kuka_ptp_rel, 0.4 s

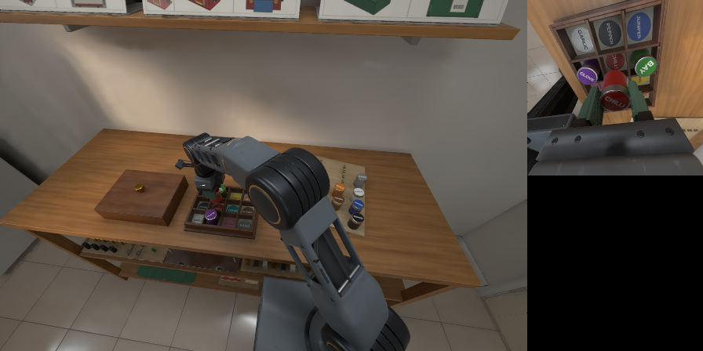R joints -49 38 80 0 62 -41, 410 403 1020, 0 0 -100, 100 -1 0, 40. Torso joints 543. Base. Camera 17 177 1569, 66 8 -75, 13 -99 0

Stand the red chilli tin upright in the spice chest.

PTP_REL {A1 -0.45, A2 0.78, A3 -0.26, A4 -0.03, A5 -0.52, A6 0.46}
GRIP(30.2)
